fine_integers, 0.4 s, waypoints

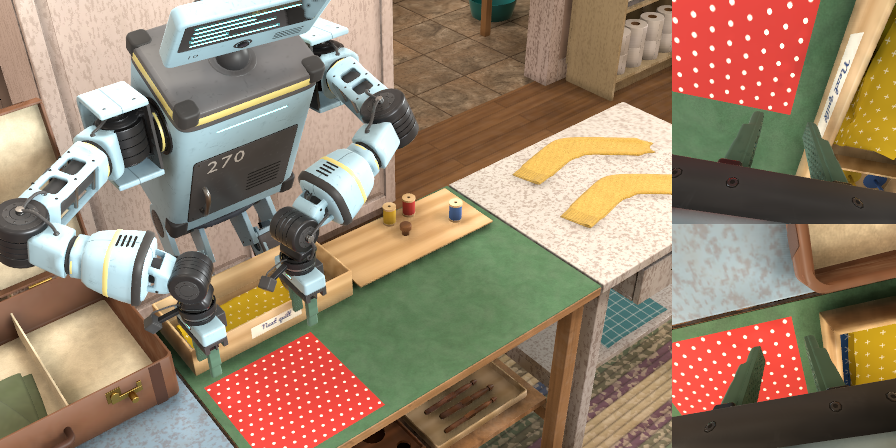R 468 -312 873, 1 0 -100, -100 -1 -1, 44. L 465 -93 874, 1 2 -100, -100 1 -1, 44. Base. Camera 1589 -725 2047, -68 43 -60, 57 82 -5
46779,-31216,87320,-22266,22050,-85,4396,46506,-9292,87366,-22037,22175,121,4391,0,0,0

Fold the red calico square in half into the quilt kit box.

46655,-31119,81466,-22263,22039,-92,4396,46328,-9434,81529,-22124,22090,102,4391,-1,-1,0
